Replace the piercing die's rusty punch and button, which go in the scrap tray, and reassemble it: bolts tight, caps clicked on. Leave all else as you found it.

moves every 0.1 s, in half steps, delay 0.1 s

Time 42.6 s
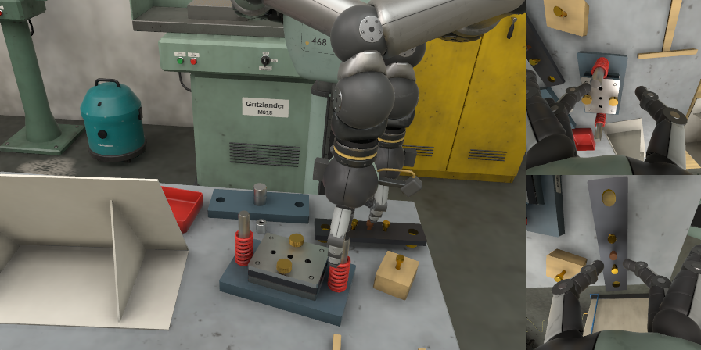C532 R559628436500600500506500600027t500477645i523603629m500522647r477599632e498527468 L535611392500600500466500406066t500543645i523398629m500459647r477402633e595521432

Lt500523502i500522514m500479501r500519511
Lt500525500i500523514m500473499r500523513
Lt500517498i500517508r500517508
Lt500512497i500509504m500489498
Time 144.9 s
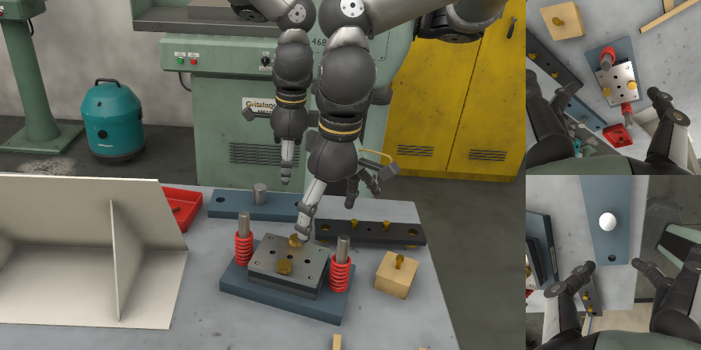C532 R517622462500600500506500600061t500460646i523602630m500539647r477601631e463503489 L536607401500600499434499425097t500560645i523398629m500445647r477397629e600512435

L600498523501486499500t500494500m500511500
L602502522501488499500t500493500m500511500
L599510522501488499500t500492499m500511500
R501498501 L585536520501488499500t500491499m500512500
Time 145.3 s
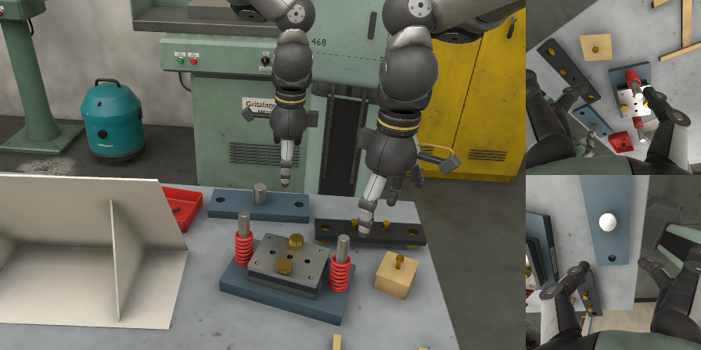C532 R517622462500600500506500600073t500454645i523602630m500545647r477601631e463503489 L557608406500600500441500419077t500553645i523398629m500458647r477397629e622512436

L564560515500492500500t500491500m500512500e549528496
L536570508500496500500t500491500m500512500
L512562505t500491500m500512500
L499536504t500491500m500505500
